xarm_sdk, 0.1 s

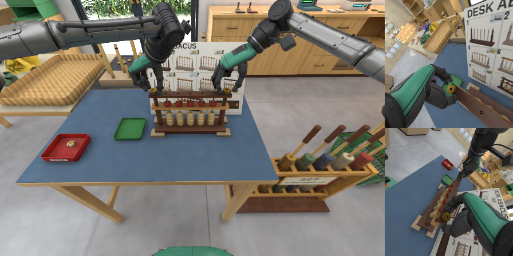R 599 -117 193, 0 1 -100, -3 100 1, 35, tips 15 22 124, 24 72 125, 7 72 125, -10 41 65, -21 39 59. L 597 134 193, 0 0 -100, -49 -87 0, 35, tips 15 -22 124, 24 -72 125, 6 -72 125, -10 -40 66, -22 -39 59. Base. Camera 159 0 475, 68 0 -74, 0 -100 0
right.set_servo_cartesian([599.0, -117.2, 193.5, 179.4, 0.2, -178.5])
right.set_gripper_position(307)
right.move_thumb(14.9, 22.2, 124.3)
right.move_index(23.8, 71.7, 125.3)
right.move_middle(6.6, 72.0, 125.2)
right.move_ring(-10.2, 40.7, 65.5)
right.move_little(-21.4, 39.2, 59.2)
left.set_servo_cartesian([596.9, 134.4, 193.3, 179.8, -0.2, -29.5])
left.set_gripper_position(307)
left.move_thumb(14.9, -22.2, 124.5)
left.move_index(23.6, -71.6, 125.2)
left.move_middle(6.4, -72.1, 125.0)
left.move_ring(-9.7, -40.3, 65.7)
left.move_little(-21.5, -39.2, 59.2)
base.move(0.0, 0.0, 0.0)

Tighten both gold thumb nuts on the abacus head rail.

right.set_servo_cartesian([599.3, -117.2, 193.0, 179.4, 0.2, -160.0])
right.set_gripper_position(306)
right.move_thumb(15.1, 22.1, 124.3)
right.move_index(23.8, 71.1, 125.2)
right.move_ring(-10.2, 40.7, 64.8)
right.move_little(-20.8, 39.0, 58.3)
left.set_servo_cartesian([595.2, 133.5, 193.9, 180.3, 0.0, -11.0])
left.set_gripper_position(309)
left.move_thumb(15.0, -22.3, 124.5)
left.move_index(23.3, -72.4, 125.8)
left.move_middle(6.7, -72.8, 124.9)
left.move_ring(-9.7, -40.5, 65.8)
left.move_little(-21.3, -39.3, 59.2)
base.move(0.0, -0.1, 0.0)
